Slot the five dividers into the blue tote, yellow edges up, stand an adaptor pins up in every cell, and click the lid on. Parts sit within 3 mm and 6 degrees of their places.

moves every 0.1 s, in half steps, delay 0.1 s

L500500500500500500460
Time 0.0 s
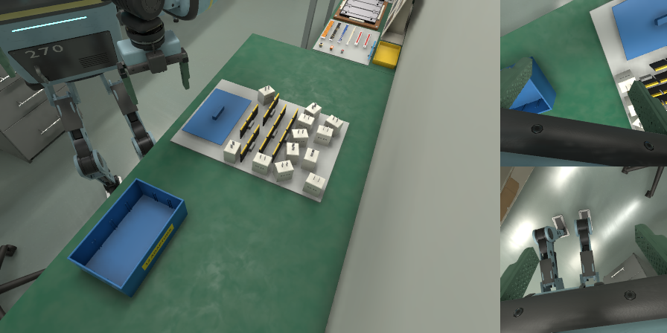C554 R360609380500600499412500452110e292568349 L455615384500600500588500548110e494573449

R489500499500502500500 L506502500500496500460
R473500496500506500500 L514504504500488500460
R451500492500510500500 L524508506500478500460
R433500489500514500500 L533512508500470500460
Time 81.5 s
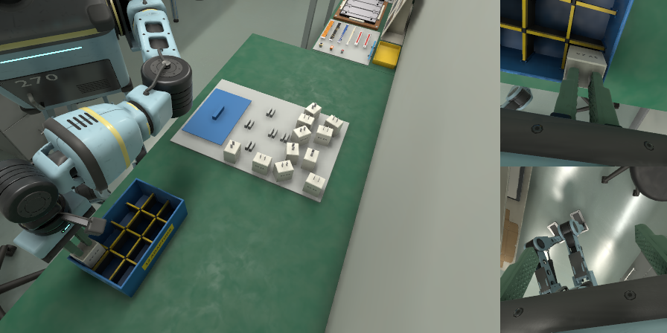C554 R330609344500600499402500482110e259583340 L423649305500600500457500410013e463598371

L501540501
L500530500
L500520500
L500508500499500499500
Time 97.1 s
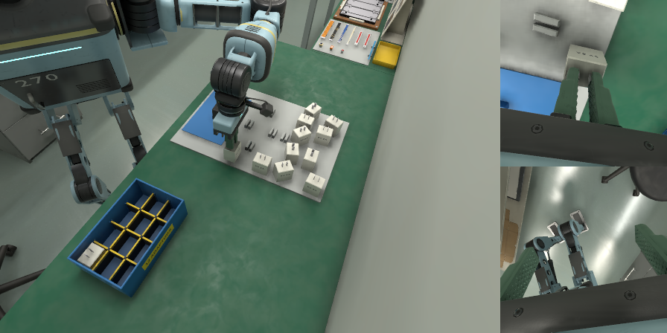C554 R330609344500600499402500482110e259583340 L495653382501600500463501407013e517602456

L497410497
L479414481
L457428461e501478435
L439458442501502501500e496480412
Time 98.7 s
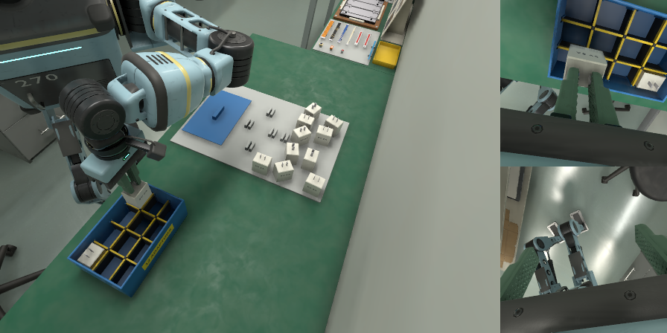C554 R330609344500600499402499482110e259583340 L443635331500600501459501409013e493594391

L431504433497504500500e426486443
L447502448e443492461
L467502465
L485506484500500500500
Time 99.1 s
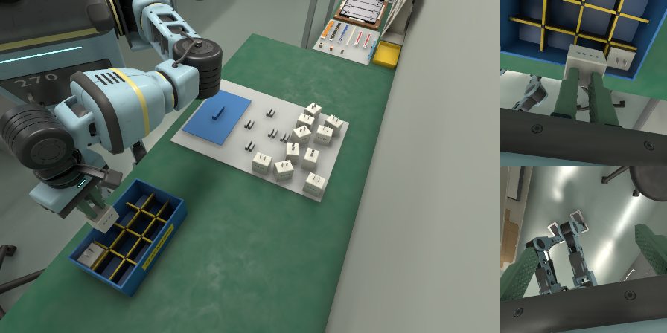C554 R330609344500600499402500482110e259583340 L429636319500600500457501410013e478592379

L494498494
hold
hold
L503516500
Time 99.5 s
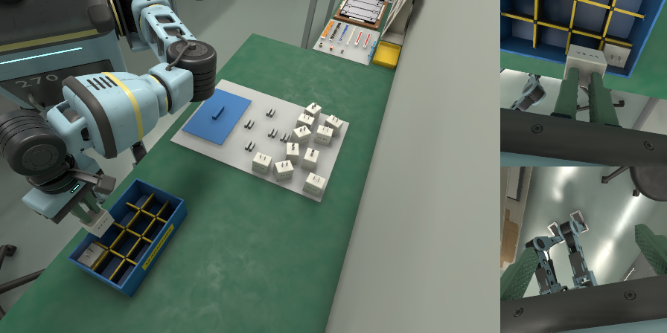C554 R330609344500600499402500482110e259583340 L428636317501600500457501410013e475593377

L506534500497500500500
L506546500
L503548500
L500548500
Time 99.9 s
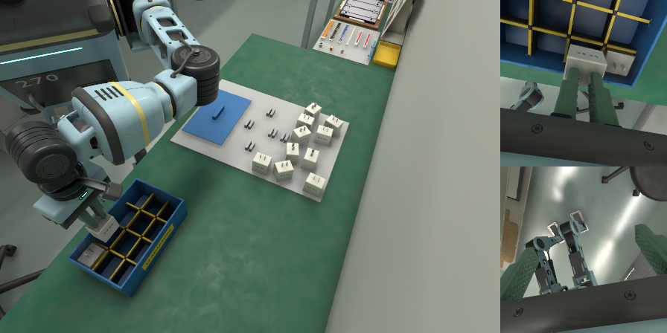C554 R330609344500600499402500482110e259583340 L429644317501600499457499410013e477596378

L499546499
L500544500
L500540500
L500528500
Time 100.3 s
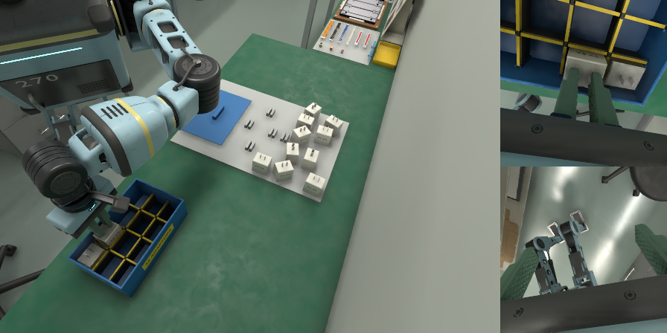C554 R330609344500600499402500482110e259583340 L429654317501600499457500410013e477601378

L500518500
L500508500
hold
hold
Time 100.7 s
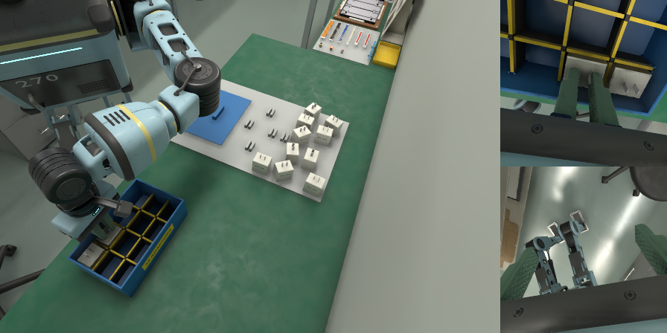C554 R330609344500600499402500482110e259583340 L429657317501600499457499410013e477604378

L500502500500500500510
L500502500500500500507
hold
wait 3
L500478500
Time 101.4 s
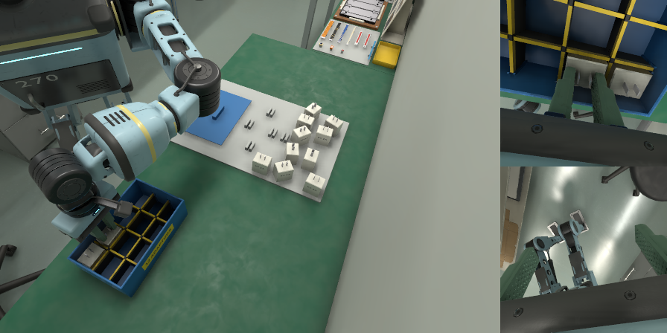C554 R330609344500600499402500482110e259583340 L429657317501600499457499410020e477604378

L501452501
L508428506
L519420515501500501507
L547436532
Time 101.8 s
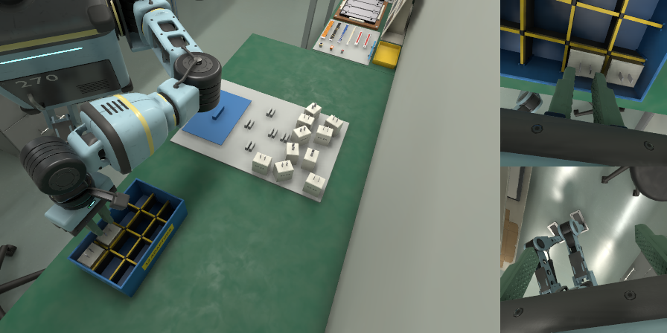C554 R330609344500600499402500482110e259583340 L429648318501600499457499410020e478599378

L574462548
L591486557
L592496559
L589502559501500499500
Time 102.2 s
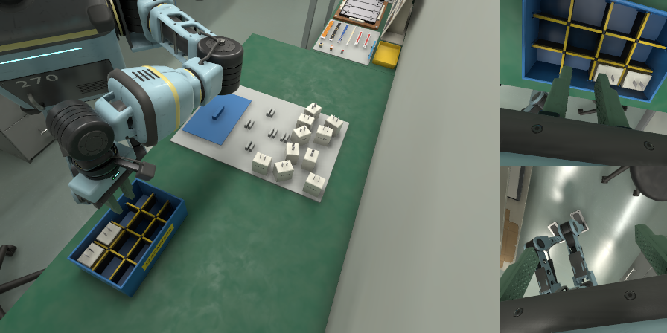C554 R330609344500600499402500482110e259583340 L444639327500600499457499410027e490595388

L589504559
L589506559e555498578
L589506559
L589504559
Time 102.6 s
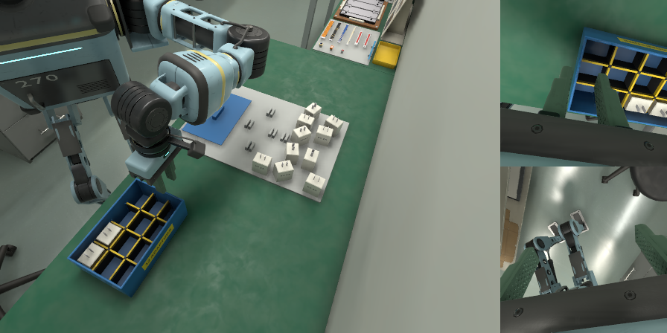C554 R330609344500600499402500482110e259583340 L463639340500600499457500410027e504596404

L591506560
L589504559
L589504559
L589504559
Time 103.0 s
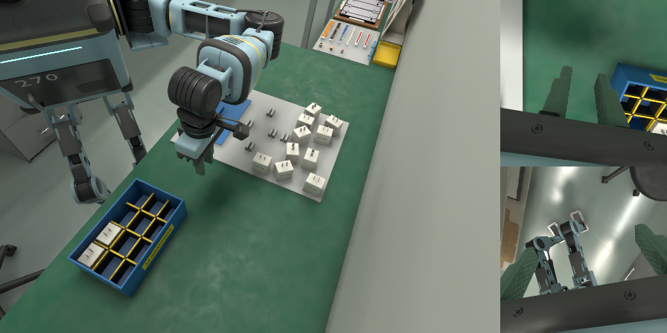C554 R330609344500600499402500482110e259583340 L483640353500600499457500410027e513598423

L591506557
L586504556
L581504553
L564504541503500500500
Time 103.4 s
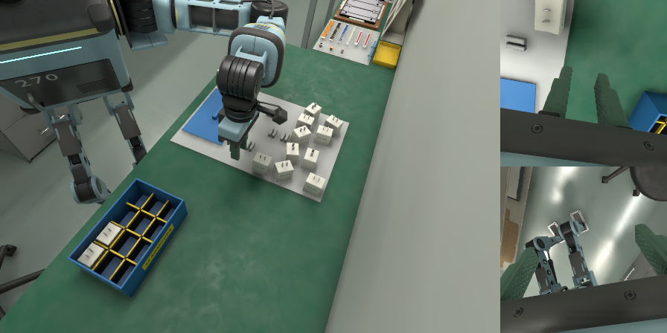C554 R330609344500600499402500482110e259583340 L502641365500600500457500410027e516599440

L543502528e501494527
L520500512e501492518
L506500503
hold
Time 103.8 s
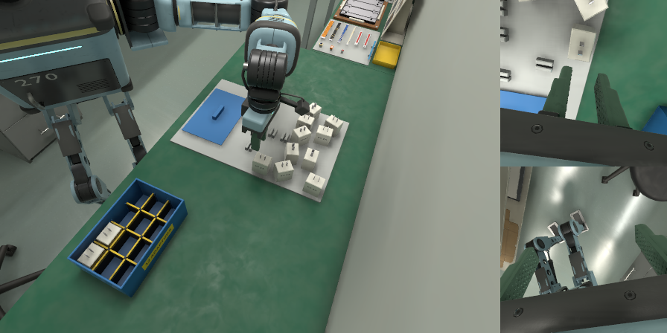C554 R330609344500600499402500482110e259583340 L512642372500600501457500410027e517598448

hold
L500500500500508500500
L501500501500518500500
L503500500500526500500
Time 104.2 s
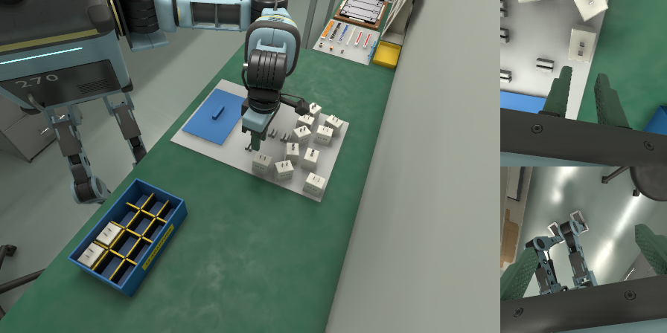C554 R330609344500600499402500482110e259583340 L512642372500600501455501411027e517598448

L503500500500532500500
L503500500500536500500
L504500502500538500500
L504500502500538500500
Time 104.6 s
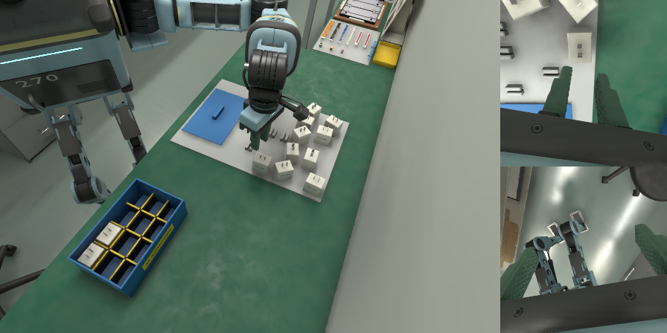C554 R330609344500600499402500482110e259583340 L513642372500600501436501423027e517598448

L503500500500536500500
L503500500500538500500
L503502500500538500500
L504502502500536500500
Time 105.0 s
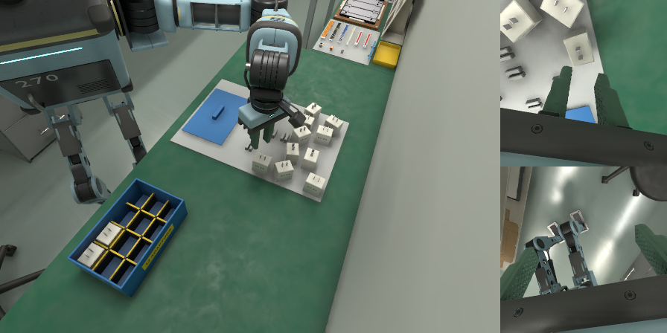C554 R330609344500600499402500482110e259583340 L513642372500600501417501445027e517599448

L504500502500536500500
L504500502500538500500
L503500500500538500500
L503500500500536500500
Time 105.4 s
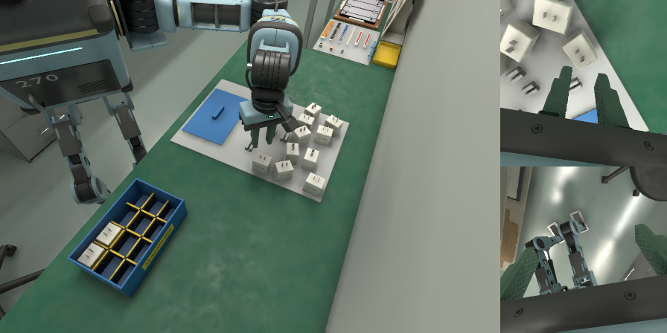C554 R330609344500600499402500482110e259583340 L514642372500600501404501471027e517599448

L503500500500536500500e500494506
L504500502500538500500
L504500502500538500500
L503502503500538500500
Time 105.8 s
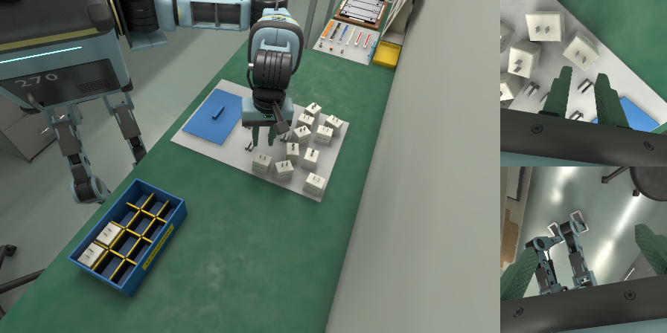C554 R330609344500600499402500482110e259583340 L515642372500600501400500499027e517598448

L503500500500538500500
L503500500500536500500
L503500500500532500500
L501500501500526500500
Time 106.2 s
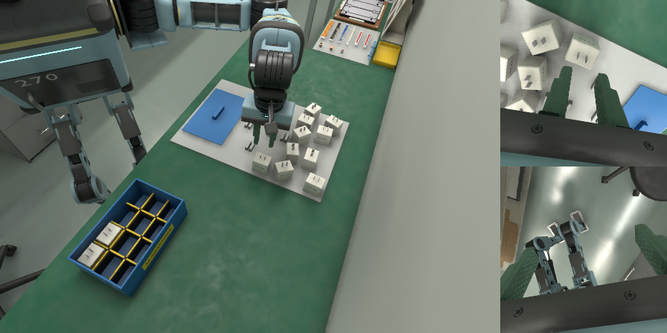C554 R330609344500600499402500482110e259583340 L516642373500600501404500527027e517599449

L501500501500518500500
hold
hold
hold
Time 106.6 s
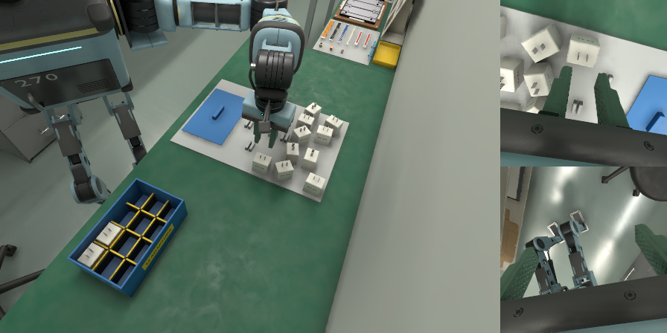C554 R330609344500600499402500482110e259583340 L516642373501600501408500540027e517599449

L500518497
L499536496
L499550496
L497554497
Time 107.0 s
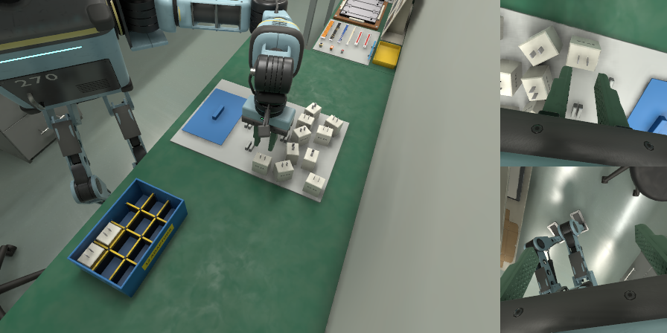C554 R330609344500600499402500482110e259583340 L516646372500600501408500540027e517600449

L499548499
L500534500
L500518500
hold
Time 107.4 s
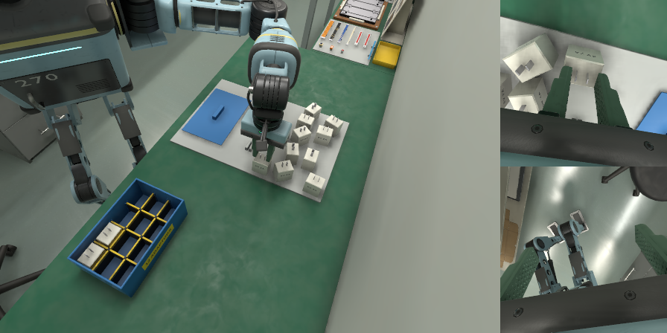C554 R330609344500600499402500482110e259583340 L516656372500600501408500540027e517603449

L500500500
L500500500500500500473
hold
hold
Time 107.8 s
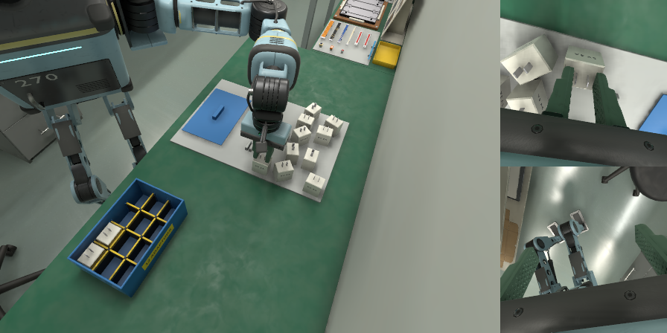C554 R330609344500600499402500482110e259583340 L516657372501600501408500540016e517603449

hold
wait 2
L500478500
L500452500e501480504
L500424500
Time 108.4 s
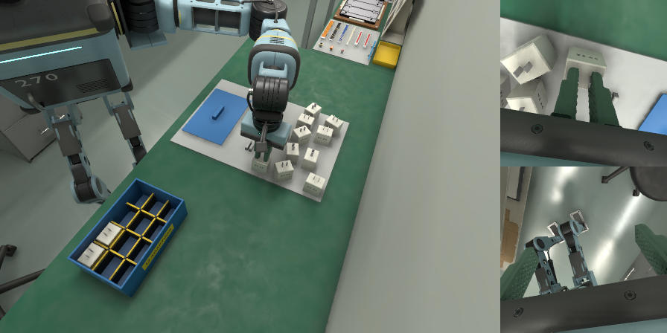C554 R330609344500600499402500482110e259583340 L516655372500600501408500540013e517603449

L497408500
L480412491500490500500
L461428479500478500500
L444454470500470500500
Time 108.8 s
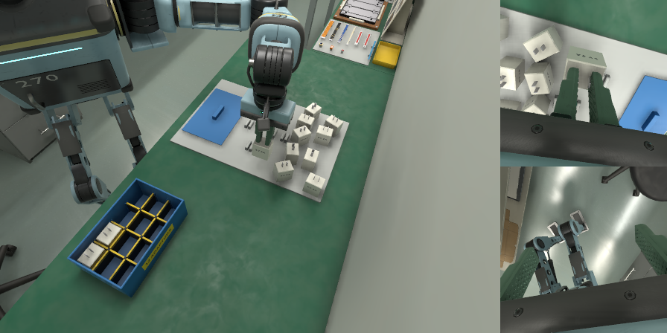C554 R330609344500600499402500482110e259583340 L514637371501600500407500537013e517597447

L436480465500466500500
L433498465500464500500
L433504465500464500500e493492452
L433504465500462500500
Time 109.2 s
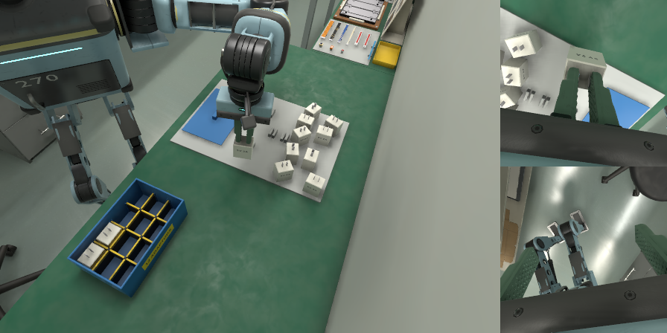C554 R330609344500600499402500482110e259583339 L501631364501600500401501513013e516595437

L433504465499462501500
L430506465499464501500
L433506465500464500500
L433504465500462500500
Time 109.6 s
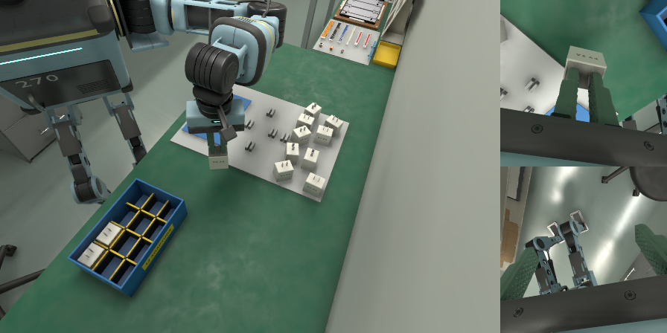C554 R330609344500600499402500482110e259583339 L486632356501600500401501485013e514594426

L433504465500462503500
L433506465500464503500
L433506465500464500500e472492441
L431504463500462500500e470488446
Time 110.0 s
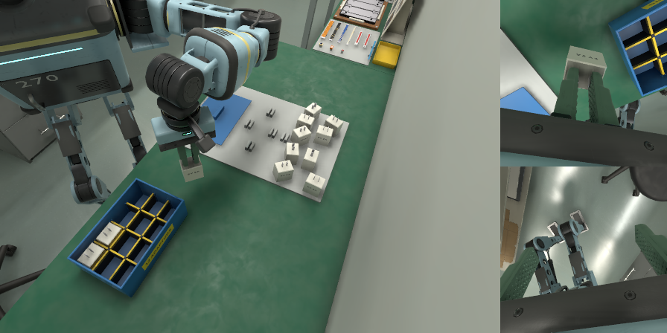C554 R330609344500600499402500482110e259583339 L471634349500600500409500458013e509594414

L431504463500462500500
L433504465500464500500
L431508466500464500500
L433504465497462500500
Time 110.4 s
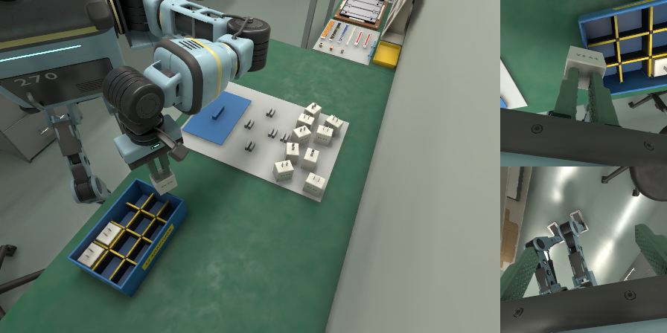C554 R330609344500600499402500482110e259582340 L456635341500600501424501435013e502593401

L433504465500462500500
L434504466500466500500
L440504469500468500500
L454502475499474501500
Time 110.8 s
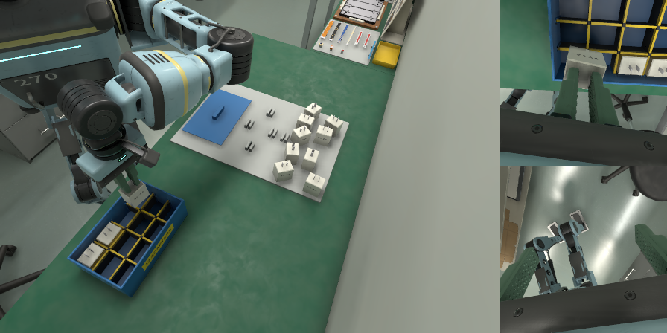C554 R330609344500600499402500482110e259582340 L442636333500600501445501417013e492592390

L469502482499482501500
L485500493
hold
L500500500500500500500
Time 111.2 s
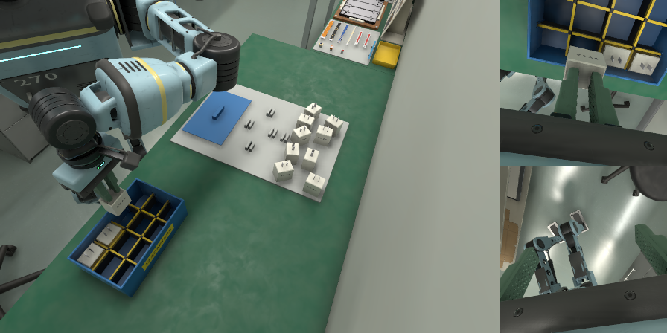C554 R330609344500600499402500482110e259583340 L434636329500600500457500410013e486592385

hold
L500502500
L503516500
L503534500
L503546500
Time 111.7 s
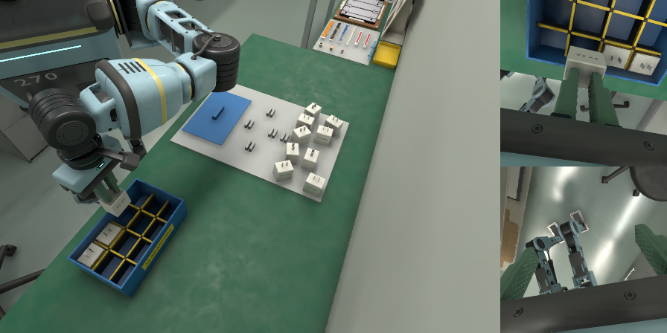C554 R330609344500600499402500482110e259583340 L434638329500600500457500410013e487593385

L503550500
L500548500
L500546500
L500544500
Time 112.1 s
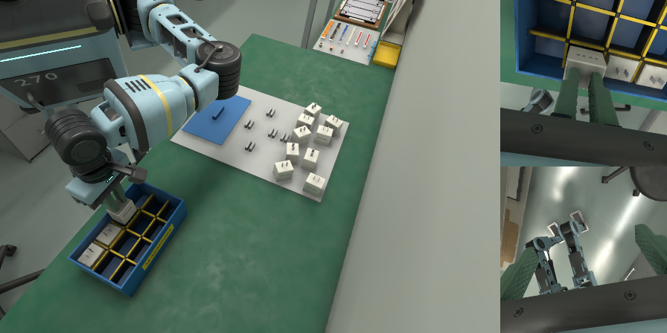C554 R330609344500600499402500482110e259583340 L435648329500600500457500410013e487599385

L500540500
L500530500
L500518500
L500508500
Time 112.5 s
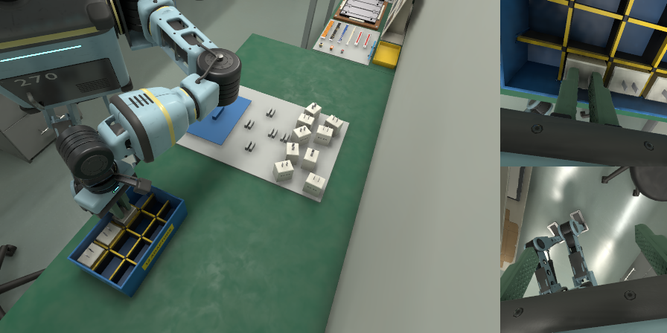C554 R330609344500600499402500482110e259583340 L435657329500600500457500410013e487603386

hold
hold
L500502500500498500510
L500502500500498500507
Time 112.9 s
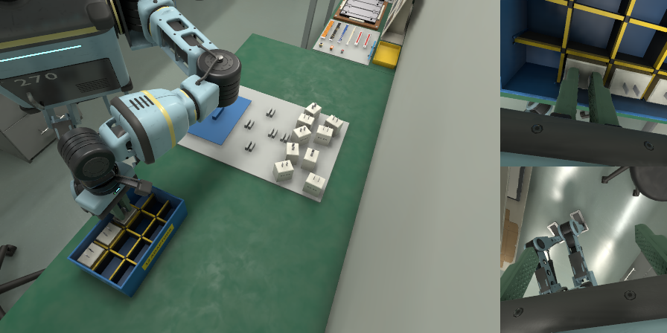C554 R330609344500600499402500482110e259583340 L435657329500600500457500410015e487603386

hold
hold
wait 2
L500478500e500480497
L501454501
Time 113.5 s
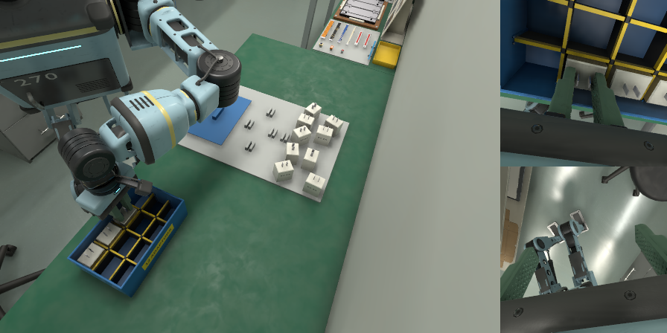C554 R330609344500600499402500482110e259583340 L435657329500600500458500409020e487604386

L506430506499504499500
L515420513500508500507
L543434531501516499500
L568458548501526499500
